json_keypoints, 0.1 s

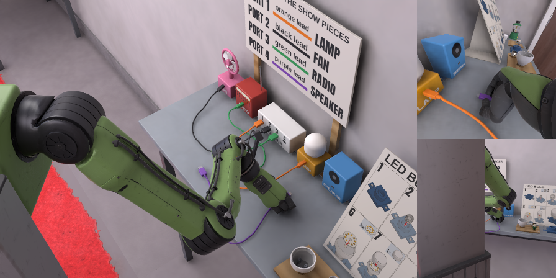R 293 -548 -4, 27 -34 -90, -79 -62 0, 2, tips 18 34 106, 19 58 108, 6 43 75, -10 40 67. Base. Camera -509 -518 1127, 66 13 -74, 10 -99 -8
{"arm": {"points": [260.4, -506.9, 104.2, 301.6, -540.9, -3.9, 284.1, -554.7, -3.9], "thumb": [18.2, 33.6, 106.3], "index": [18.7, 58.4, 107.8], "middle": [6.2, 43.3, 74.5], "ring": [-10.0, 40.2, 66.5]}, "base": [0.0, 0.0, 0.000]}

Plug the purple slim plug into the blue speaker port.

{"arm": {"points": [260.1, -507.7, 102.5, 301.0, -541.9, -5.6, 283.9, -555.3, -5.6], "thumb": [18.2, 34.6, 104.8], "index": [18.7, 56.0, 106.3], "middle": [6.1, 43.3, 72.5], "ring": [-10.0, 40.2, 64.5]}}
